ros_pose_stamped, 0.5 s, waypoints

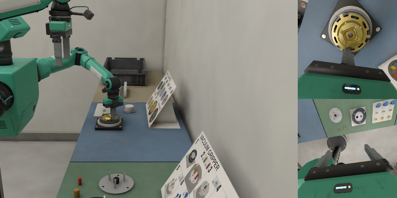R 393 -369 549, 0 0 -100, 0 -100 0, 110. L 514 321 71, -1 0 -100, 88 47 -1, 0. Base. Camera 613 -1372 743, 6 95 -31, 100 -5 3
right_pose: {position: {x: 0.3931, y: -0.3685, z: 0.5486}, orientation: {x: -1.000, y: 0.000, z: 0.001, w: 0.001}}
right_gripper: {position: 0.1100}
left_pose: {position: {x: 0.5138, y: 0.3214, z: 0.0715}, orientation: {x: -0.517, y: -0.856, z: 0.001, w: 0.005}}
left_gripper: {position: 0.0000}
base: {forward: 0.0000, left: 0.0000, turn_left: 0.000}

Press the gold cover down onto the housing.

right_pose: {position: {x: 0.3928, y: -0.3685, z: 0.5486}, orientation: {x: -1.000, y: 0.000, z: 0.001, w: 0.001}}
left_pose: {position: {x: 0.5113, y: 0.3259, z: 0.0699}, orientation: {x: -0.517, y: -0.856, z: 0.001, w: 0.005}}
